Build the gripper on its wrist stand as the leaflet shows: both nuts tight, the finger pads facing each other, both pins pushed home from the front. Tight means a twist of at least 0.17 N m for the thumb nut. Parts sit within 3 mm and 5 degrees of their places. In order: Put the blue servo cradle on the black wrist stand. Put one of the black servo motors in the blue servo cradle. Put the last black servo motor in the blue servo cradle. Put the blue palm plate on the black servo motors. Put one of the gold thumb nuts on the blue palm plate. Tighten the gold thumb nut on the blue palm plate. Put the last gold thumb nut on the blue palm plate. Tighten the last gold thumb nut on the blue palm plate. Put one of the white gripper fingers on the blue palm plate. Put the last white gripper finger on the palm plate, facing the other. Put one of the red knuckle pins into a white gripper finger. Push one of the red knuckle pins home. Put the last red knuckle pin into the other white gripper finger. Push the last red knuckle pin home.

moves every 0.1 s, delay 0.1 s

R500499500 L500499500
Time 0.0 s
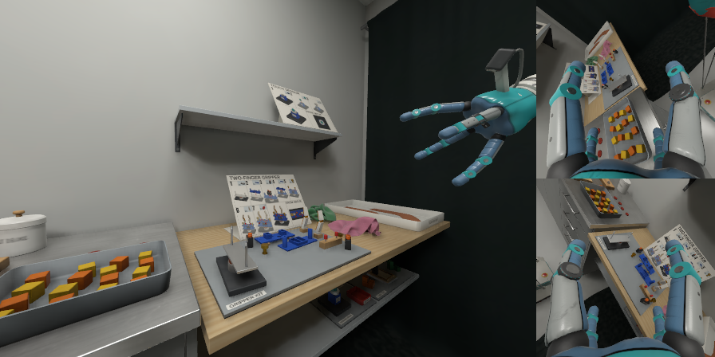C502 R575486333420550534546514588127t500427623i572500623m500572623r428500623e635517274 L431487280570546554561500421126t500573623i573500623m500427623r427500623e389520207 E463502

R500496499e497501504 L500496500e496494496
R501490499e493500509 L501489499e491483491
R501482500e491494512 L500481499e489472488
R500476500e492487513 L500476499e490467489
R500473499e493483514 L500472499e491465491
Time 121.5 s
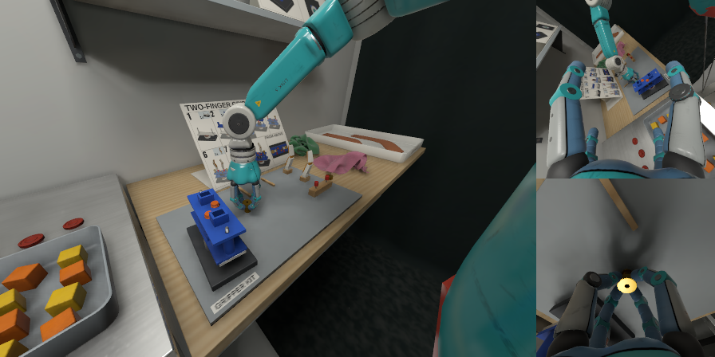C528 R487569349499600500577500437018t500484623i519500623m500516624r487500623e539466343 L427476275566546560567500426126t500573623i573500623m500427623r427500623e385500189 E458528

Rt500518490i476500487m500475485
R501496499r522500486
R501493499i475500486m500474484r523500485
R501490500t500519489i475500485m500473483
R501488500i474500485r524500484
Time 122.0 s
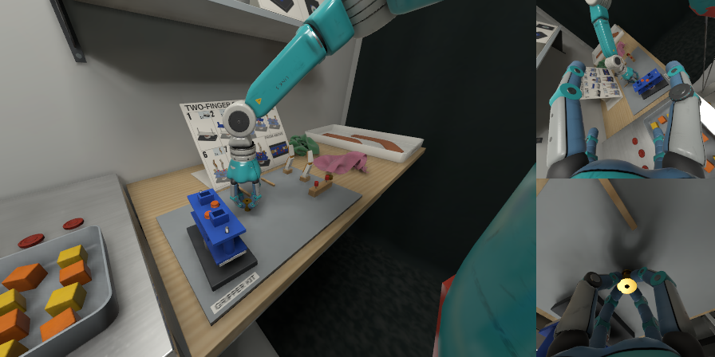C528 R487568349499600500577500437018t500485623i518500623m500516623r487500623e540465343 L427476275566546560567500426126t500573623i573500623m500427623r427500623e385500189 E458528

R500487499i474500484m500472482
R500487499t500520488i473500484r525500483
R501489499i473500483m501471481
R501492500t500521488i472500483r526500482
R500495500t500521487i472500482m501470480
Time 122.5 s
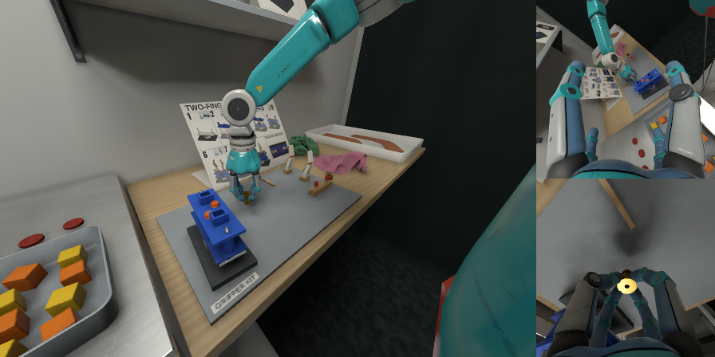C528 R487562349499600500577500436017t500485623i518500623m500515623r487500623e542462343 L427476275566546560567500426126t500573623i573500623m500427623r427500623e385500189 E458528

Ri471500482m501470480r527500481
Rt500522486i471500481m501470479r527500480
Rm501469479r528500480
Rt500523486i470500480m501469478r528500479
Rm501468478
hold
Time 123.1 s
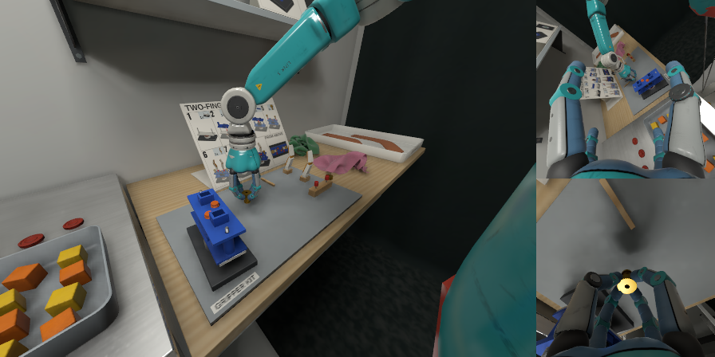C528 R487562349499600500577500436017t500485623i518500623m500515623r488500623e542461343 L427476275566546560567500426126t500573623i573500623m500427623r427500623e385500189 E458528

hold
R501492499
R501484499
R501472499e504480498
R501463499e506475497
R499458498500497499500e510477497
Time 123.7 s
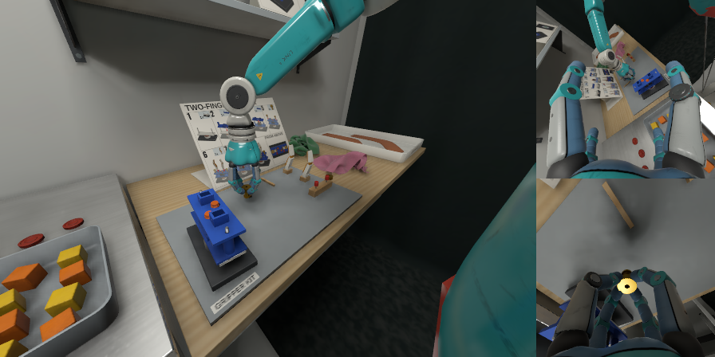C528 R487555349499600500577501436017t500485623i518500623m500515623r488500623e543456343 L427476275566546560567500426126t500573623i573500623m500427623r427500623e385500189 E458528

R498458497500493499500e510480497
R495466494499486500500e505485497
R491476492499479500500
R488487489500473500500m501468478
R486495487500469500500m501468478
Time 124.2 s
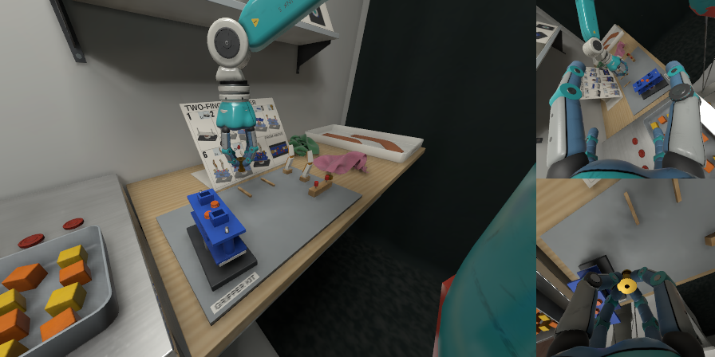C528 R484537347500600499589500454017t500485623i518500623m500515623r488500623e546447341 L427476275566546560567500426126t500573623i573500623m500427623r427500623e385500189 E458528

R485498487499467499500i469499480m501468478
R485498487499466500500m501468478
R485499486499466500500m501468478
R486499486499466500500i469499480m501468478
R485498486499466500500i469499480m501468478e484502496
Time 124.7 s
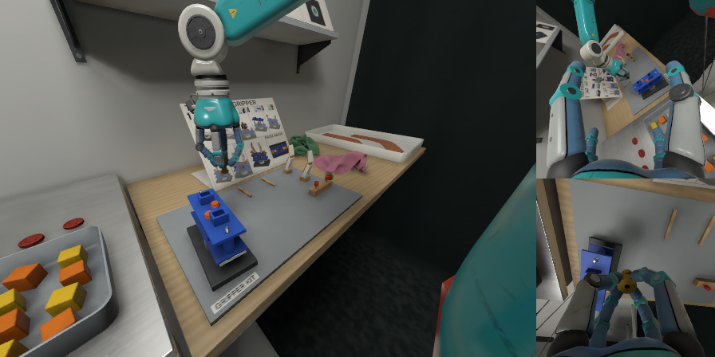C528 R476536340501600499599499515017t500485623i518500623m500515623r488500623e539449341 L427476275566546560567500426126t500573623i573500623m500427623r427500623e385500189 E458528

R485499487500466500500i469499480m501468478
R486499487500467500500i469499480m501468478
R487501488499469500500i469499480m502468478r528499480
R489502490499476501500i469499480m502468478r528499480
R492504492500482500500i469499480m502468478r528499480
